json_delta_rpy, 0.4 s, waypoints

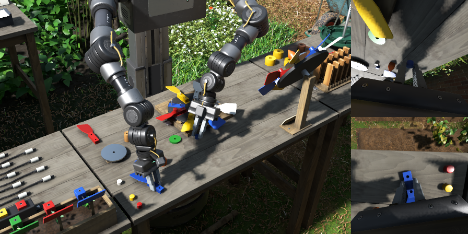R 672 -357 17, 24 9 -97, 37 -93 0, 19. L 564 -120 82, 24 -44 -87, 88 48 1, 18. Base. Camera 1664 -814 1119, -71 38 -59, 48 88 0

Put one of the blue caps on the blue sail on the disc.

{"right": {"position": {"x": -0.1, "y": 0.0, "z": 0.5}, "rotation": {"roll": -0.1, "pitch": 0.0, "yaw": 0.5}, "grip": 0.00}, "left": {"position": {"x": -67.4, "y": 68.2, "z": 39.4}, "rotation": {"roll": -0.4, "pitch": 0.1, "yaw": -27.6}, "grip": 0.00}, "base": {"forward": 0.0, "left": 0.0, "turn_left": -0.1}}
